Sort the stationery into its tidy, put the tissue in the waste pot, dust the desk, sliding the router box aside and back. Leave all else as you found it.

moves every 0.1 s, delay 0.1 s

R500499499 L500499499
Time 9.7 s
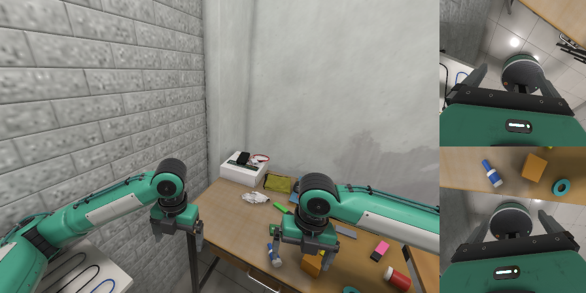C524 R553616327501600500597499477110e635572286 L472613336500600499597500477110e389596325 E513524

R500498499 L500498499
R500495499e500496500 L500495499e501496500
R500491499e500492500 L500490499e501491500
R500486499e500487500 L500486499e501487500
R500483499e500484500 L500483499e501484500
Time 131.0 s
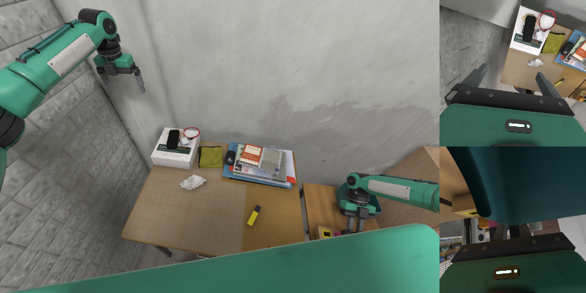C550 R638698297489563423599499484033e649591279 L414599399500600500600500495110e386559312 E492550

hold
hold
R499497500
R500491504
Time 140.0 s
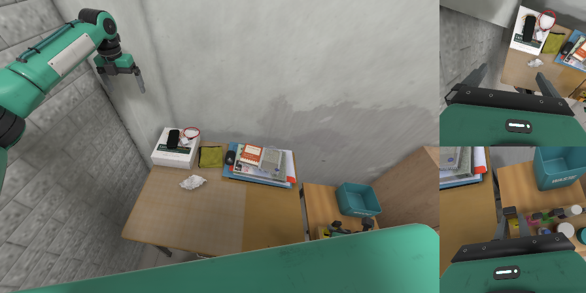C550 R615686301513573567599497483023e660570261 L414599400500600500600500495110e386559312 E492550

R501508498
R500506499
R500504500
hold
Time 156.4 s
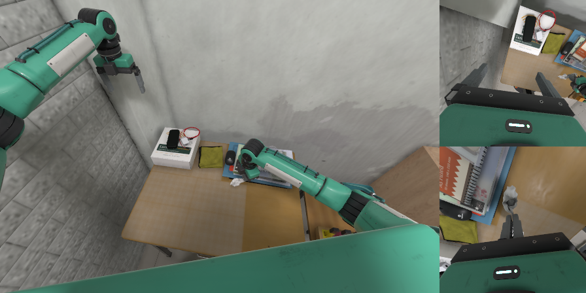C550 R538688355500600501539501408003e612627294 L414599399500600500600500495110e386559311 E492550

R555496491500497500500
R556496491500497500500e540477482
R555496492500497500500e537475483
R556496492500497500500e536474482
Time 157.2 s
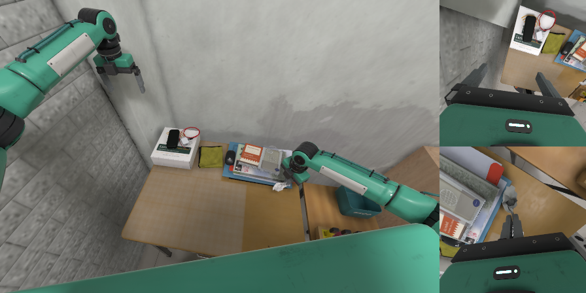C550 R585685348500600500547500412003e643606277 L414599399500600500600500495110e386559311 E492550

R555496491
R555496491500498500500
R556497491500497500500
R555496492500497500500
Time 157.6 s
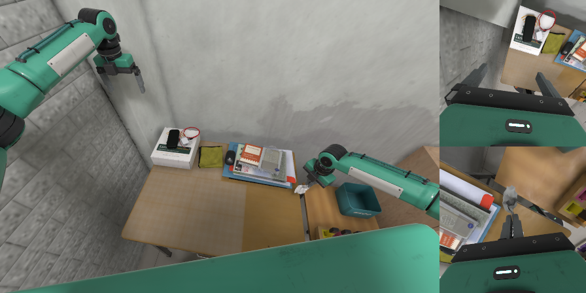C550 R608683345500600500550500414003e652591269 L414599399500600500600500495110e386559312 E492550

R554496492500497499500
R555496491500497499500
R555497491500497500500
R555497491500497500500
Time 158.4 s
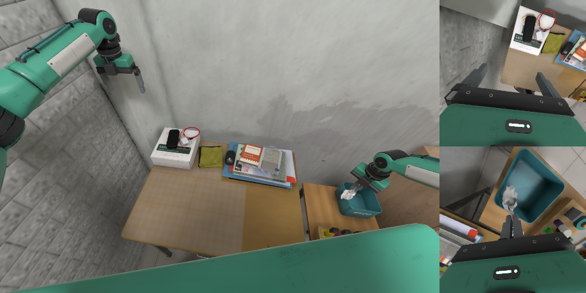C550 R653682339500600500557500418003e659571263 L414599400500600500600500495110e386559312 E492550

R522500495500499500500
R512500497500499500500
R507500498
R503500498
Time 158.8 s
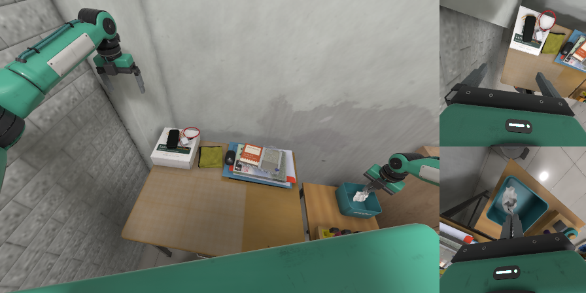C550 R661682338500600500559500419003e659570263 L414599400500600500600500495110e386559312 E492550

R501500498
hold
hold
hold
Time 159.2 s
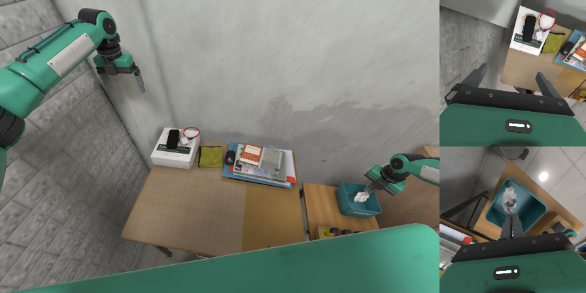C550 R662683337500600500559500419003e659571263 L414599399500600500600500495110e386559312 E492550

hold
hold
R498498499
R497498499
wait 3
R500507496
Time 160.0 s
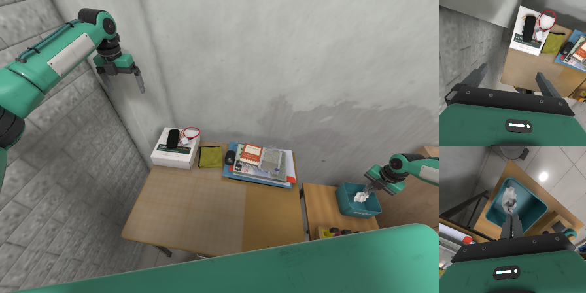C550 R662682337500600500559500419003e659571263 L414599399500600500600500495110e386559312 E492550

R500517494
R499524495
R500526497
R499527498
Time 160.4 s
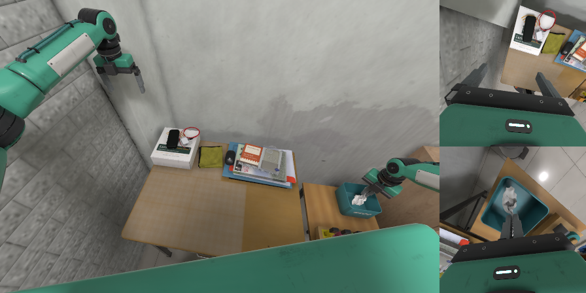C550 R662690336500600500559500419003e658578263 L414599400500600500600500495110e386559312 E492550

R499527499
R499526500e491526506
R499526499
R499523499
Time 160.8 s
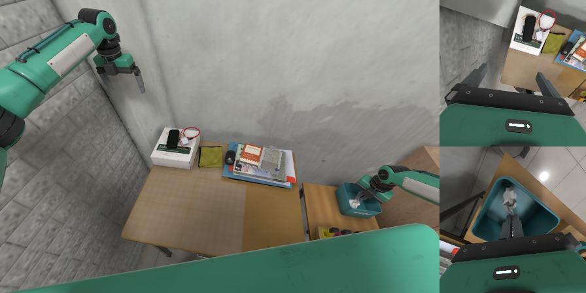C550 R662702336500600500559500419003e654589265 L414598400500600500600500495110e386559312 E492550

R499519498500500499540
R500511499500500499540
R500503499500500500540
R500498499500500500521
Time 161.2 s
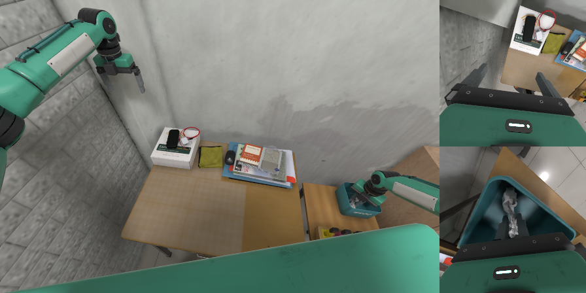C550 R662709336500600500559500419040e652594265 L414598399500600500600500495110e386559312 E492550

R499498499
hold
R499497499
R500488499
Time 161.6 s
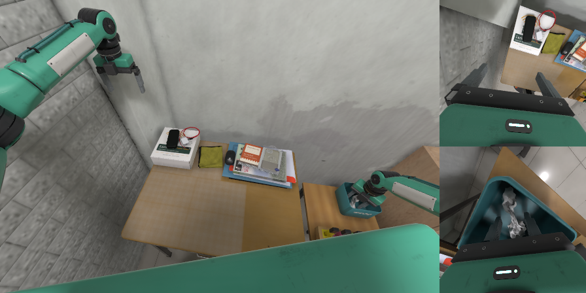C550 R662709336500600500559500419050e652594265 L414598399500600500600500495110e386559312 E492550

R500476498
R499461498
R499450499
R500444499
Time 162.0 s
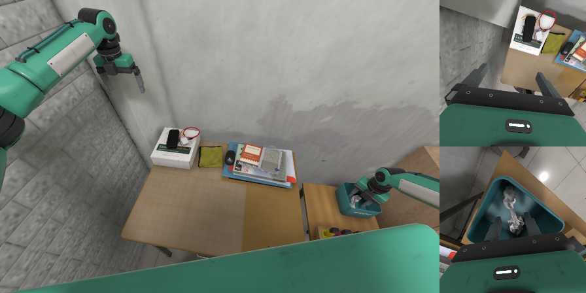C550 R662698336500600500559500419050e657581263 L414598399500600500600500495110e386559311 E492550

R499445499
R499448498
R499454499
R500466499
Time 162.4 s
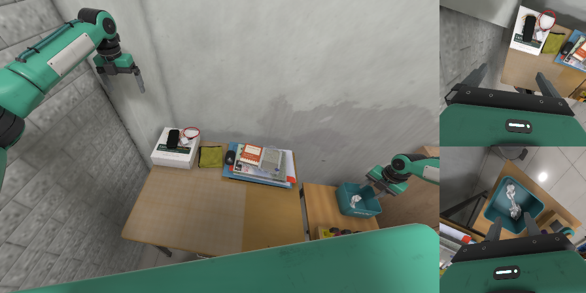C550 R662676336501600500559500419050e660560263 L414598400500600500600500495110e386559312 E492550

R500477499
R499487499
R499491499
R499494499
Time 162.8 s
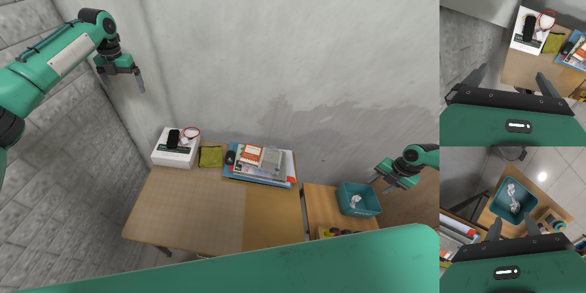C550 R662667336500600500559500419050e660554263 L414598400500600500600500495110e386559312 E492550

hold
R499497498
hold
hold
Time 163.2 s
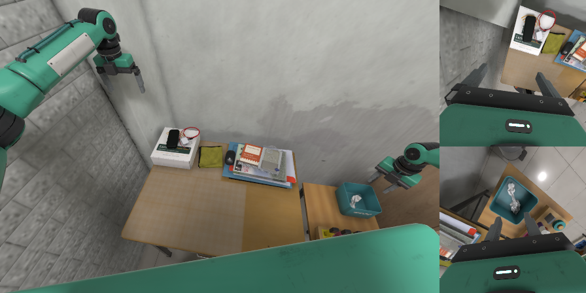C550 R662666336500600500559500419050e660553263 L414598400500600500600500495110e386559312 E492550

hold
B500500497
B501499488
B503497475
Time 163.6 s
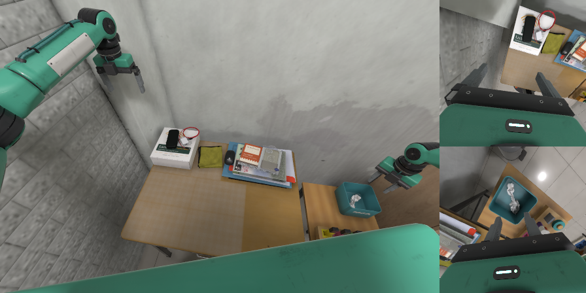C550 R662666336500600500559500419050e661553263 L414599400500600500600500495110e387559312 E492550

B504495461
B505494450
B506493440
B507492432
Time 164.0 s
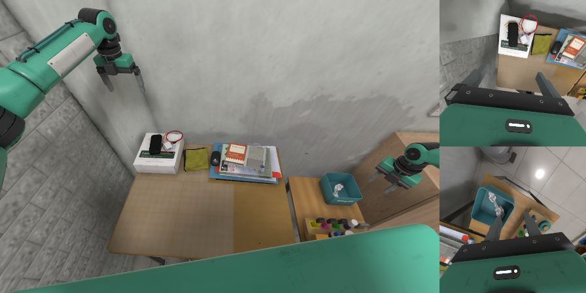C550 R662667336500600500559500419050e660553263 L414599400500600500600500495110e386559311 E492550

B507491426
B507490423
B508490422
B508491423
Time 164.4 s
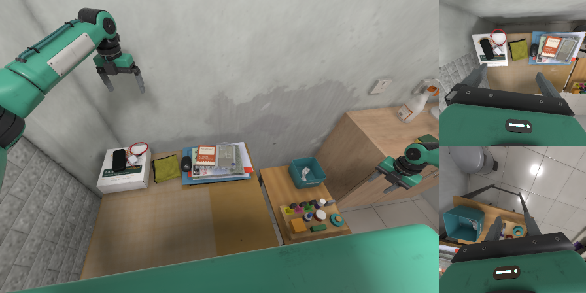C550 R662667336500600500559500419050e659553267 L414598399500600500600500495110e383559308 E492550

B507491427
B506492435
B505493444
B504495453
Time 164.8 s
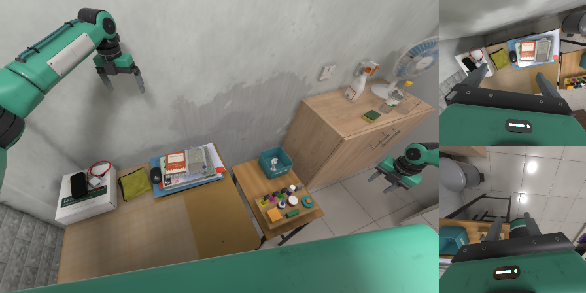C550 R662667336500600500559500419050e660553263 L413598399500600500600500495110e386558311 E492550

B503496467
B502498481
hold
hold
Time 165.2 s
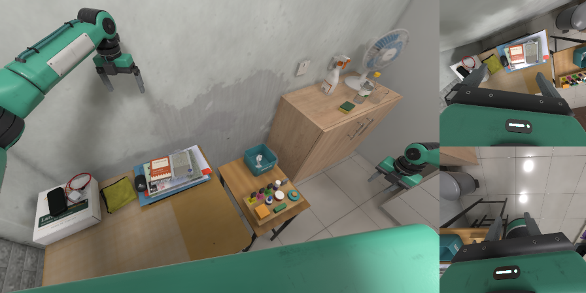C550 R661667336500600500559500419050e660553263 L413598399499600500600501495110e385559311 E492550

hold
hold
hold
hold
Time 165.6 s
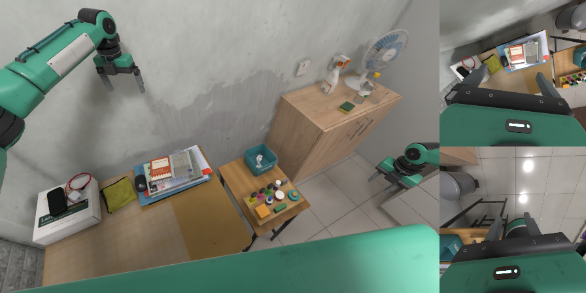C550 R662666336500600500559500419050e660553263 L414598400500600500600500495110e386559312 E492550

hold
hold
hold
R499502498e500508500 L499503498e504504503
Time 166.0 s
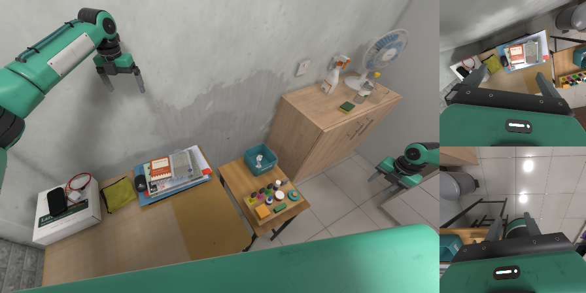C550 R662666336500600500559500419050e660553263 L413598400500600500600500495110e386559312 E492550

R500509499e500515500 L500510498e504511503
R499518499e500524500 L500518498e503518502
R499524498e500529500 L499524499e503523502
R499526499e500531500 L499526499e503525502
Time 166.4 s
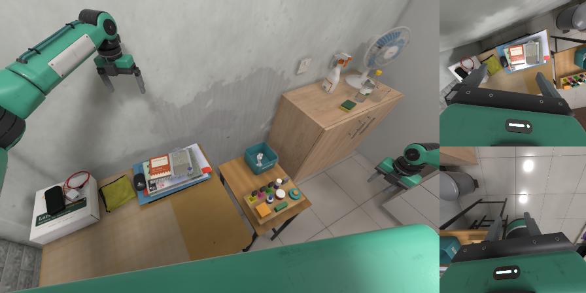C550 R662667336500600500559500419050e660554263 L414599400500600500600500495110e386559312 E492550

R500525499e500530500 L499526498e503525502
R500519499e500525500 L499520498e503521502
R499517499e500523500 L499519498e503520502
R499517498e500523500 L499518498e503520502
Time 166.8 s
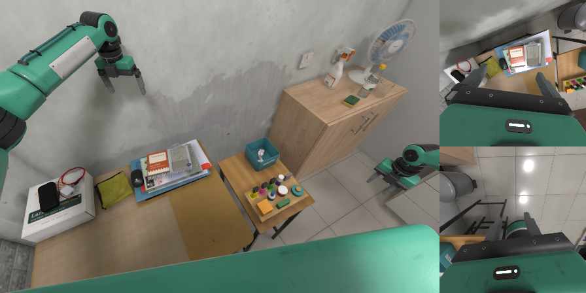C550 R662668336500600500559500419050e660553263 L414600399500600500600500495110e386558312 E492550

R499513498e500519500 L499514499e504518502
hold
hold
hold
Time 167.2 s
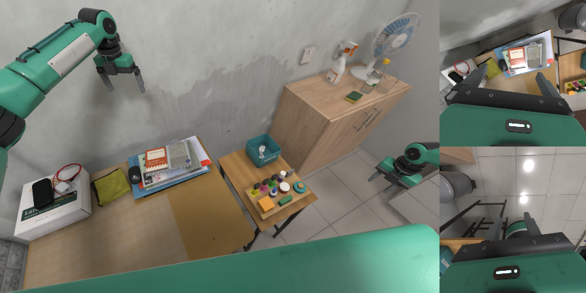C550 R662666336500600500559500419050e660553263 L414598400500600500600500495110e386559312 E492550

hold
R500500499
E503500
E521499
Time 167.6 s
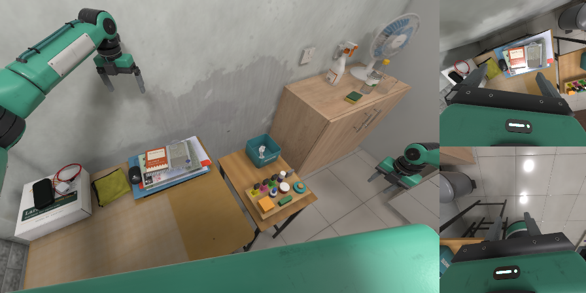C550 R662667336500600500559500419050e660554263 L414599400500600500600500494110e386559312 E492550

E550497
E578495
E591494
E582494
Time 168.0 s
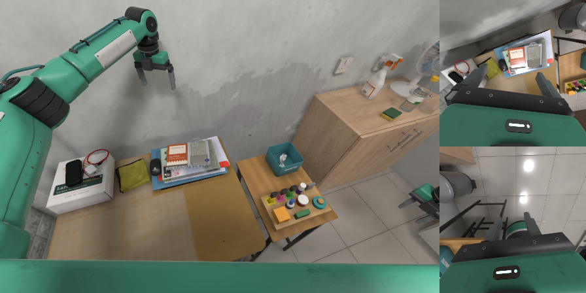C549 R686667282500600500531500405050e662554213 L469599418500600500593500464110e416559343 E509549

E553496
hold
hold
hold
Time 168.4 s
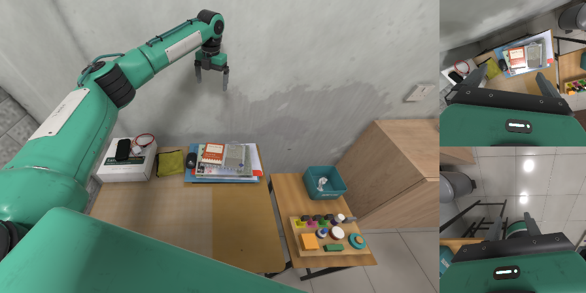C549 R691667257500600500519500402050e658554191 L494599421500600500588500452110e431559353 E517549

hold
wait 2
L493506497500497500500
L486515494500495500493
L475527490500492500500
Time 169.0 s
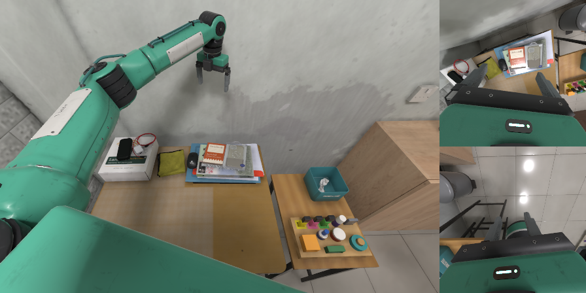C549 R691668256500600500518500402050e658554191 L492602420499600500589501455103e429561353 E517549

L469534487500491500491
L465538485500491499500
L464539483500491499492
L465539482500492500500e465518487
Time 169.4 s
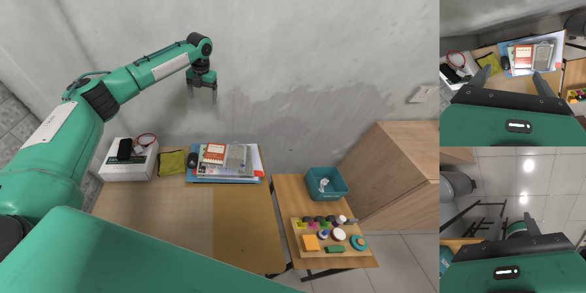C549 R691667256500600500518500402050e658554191 L477620413500600500595500469086e413571348 E517549

L465539481500492500493e465515485
L465539482499492500500
L464539482499492499496
L465540482500492500500
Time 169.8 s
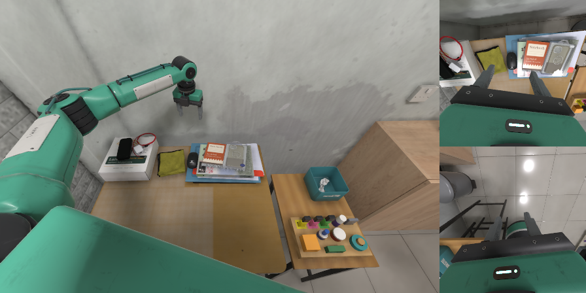C549 R691667256500600500518500402050e658554191 L465634406500600500598500479075e399577341 E517549

L465539482500492500500
L466539482500492500500
L466540482500492499500
L467541482500492500500
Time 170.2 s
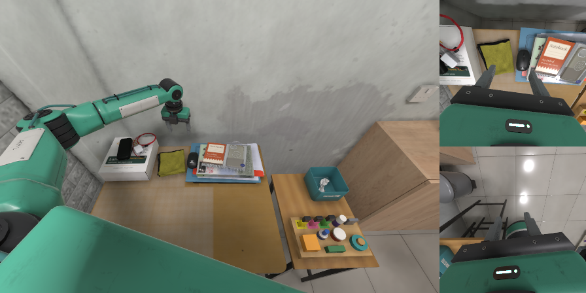C549 R691667256500600500518500402050e658554191 L449653398500600500600500492075e387583333 E517549

L467541483500492500500e481508483
L472539484500493500500e486508486
L477537487500495500500e490508488
L484529491500497500500
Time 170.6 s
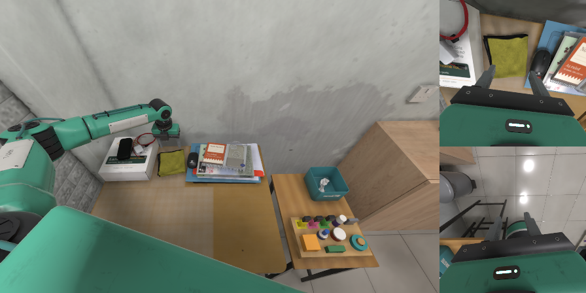C549 R691667256500600500518500402050e659554191 L440668393500600499600500501075e381587326 E517549

L491520495500498500500
L496513497
L498508499
L499504499
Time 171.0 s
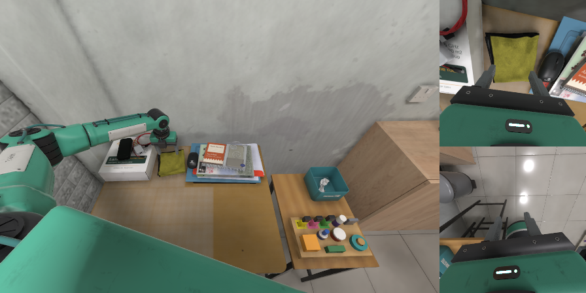C549 R691667256500600500518500402050e659554191 L437675391500600499600500503075e380589325 E517549

L499502499
hold
hold
hold
L500508498
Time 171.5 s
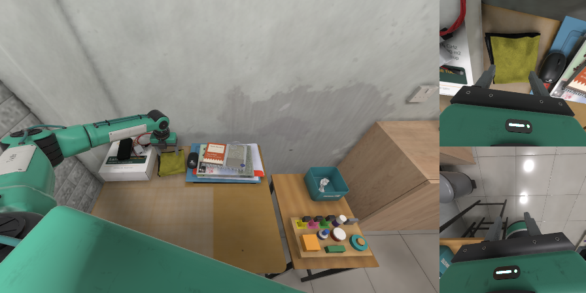C549 R691667256500600500518500402050e659554191 L437675391500600499600500502075e380589325 E517549

L500517497
L500526496
L500529497
L499528497
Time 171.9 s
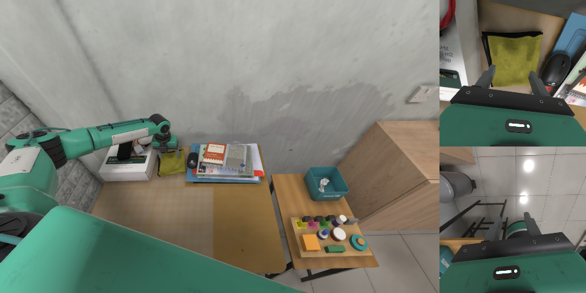C549 R691667256500600500518500402050e659554191 L437683390500600499600500503075e383594325 E517549

L499522499
L499517499
L500514499
L499509499
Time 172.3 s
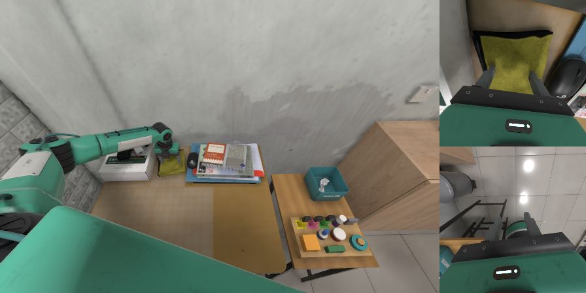C549 R691667256500600500518500402050e659554191 L437692390500600500600500503075e385597325 E517549

L499508499500499500490
L499508499500499500490
L499508498500500500490
L498508498500500500490
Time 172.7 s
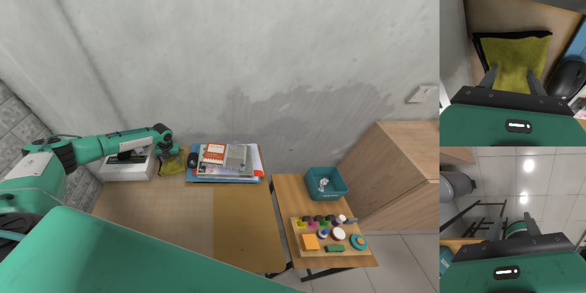C548 R691668257500600500518500402050e658555192 L437692391500600500600500503066e385597326 E517549

L498508498500500500490
L498508498499500501490
L498508498499500501490
L498508498500500500490
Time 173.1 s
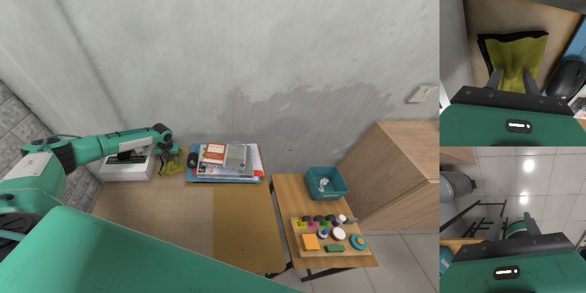C548 R691667257500600500518500402050e658555192 L438692391500600500600500503046e386597326 E517549

L497508498500500500490
R498498500 L497508497500500500490
L497508497499500500490
L497508497499500500490
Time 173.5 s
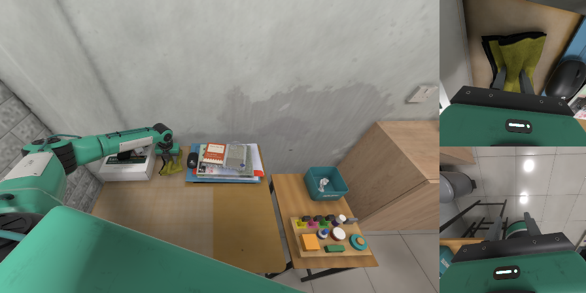C548 R691667257500600500518500402050e658555192 L437692391500600501600500503028e385597326 E517549

L498508497499500501490
L498508497500500501490
L498508497500500500490e502500502
L497508498499500500493
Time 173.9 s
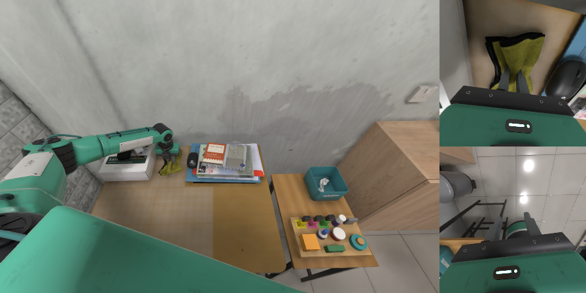C549 R691667257500600500518500402050e658555192 L437692391500600501600500503014e385597326 E517549

L497508498499500500493
L498508498499500500494
L498508498500500500494
L497508497500500501494
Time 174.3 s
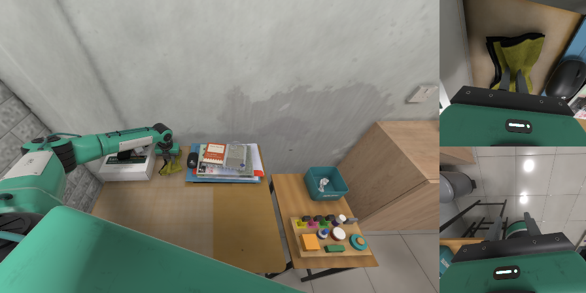C548 R691667257500600500518500402050e658554192 L437692391500600500600500503012e385597326 E517549

hold
hold
L498508479499500500500
L499508459
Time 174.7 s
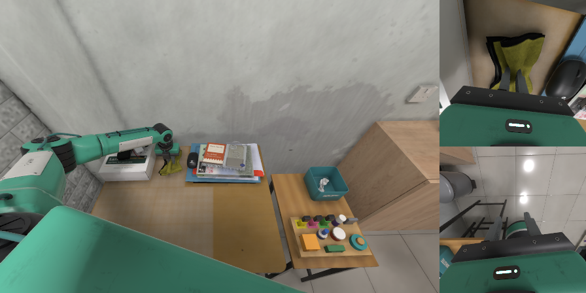C549 R691667257500600500518500402050e658554192 L437692391500600501600500503012e384596325 E517549

L499508447
L499508446
L500508446
L500508446
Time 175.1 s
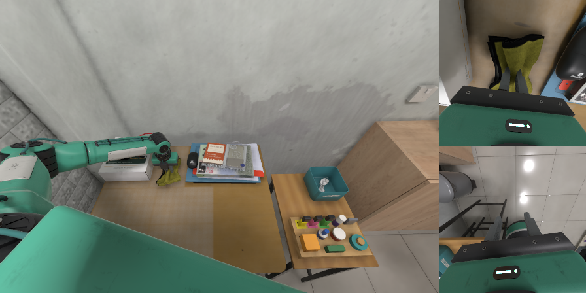C549 R691667257500600500518500402050e659554192 L438692372500600501600500503012e374594317 E517549

L499508446e484495485
L503508449e489497489
L521508466499500500500e505508501
L542508484
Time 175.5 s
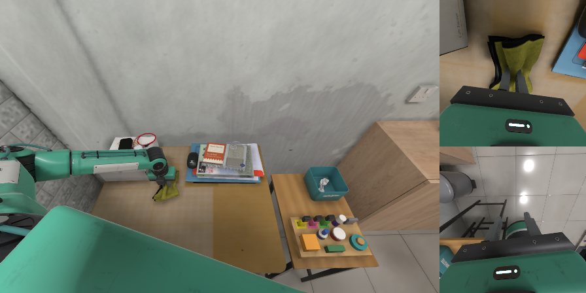C549 R691667257500600500518500402050e659554192 L440692353500600501600500503012e370593313 E517549

L555508496
L558508499
L558507499
L558507499e542523520
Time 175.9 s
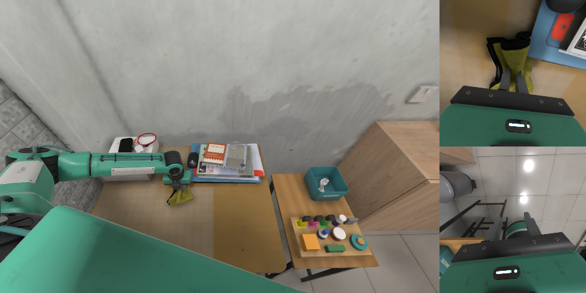C548 R691667257500600500518500402050e659555192 L461692352499600500600501504012e384602322 E517549

L559507500e545521519
L559507500e547520517
L557507501e547519514
L554507497e545518511
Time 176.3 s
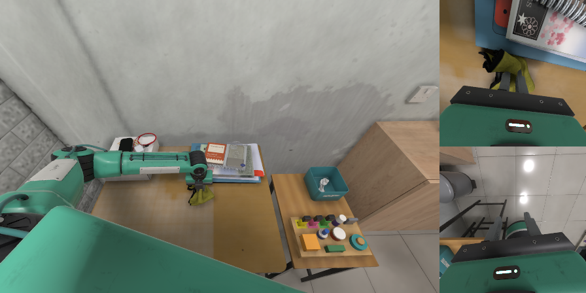C548 R691667257500600500518500402050e659555192 L487692352499600500600501503012e402610329 E517549

L536507477e526515502
L512507458e502512492
L478507461e476503486
L451507478e458492484
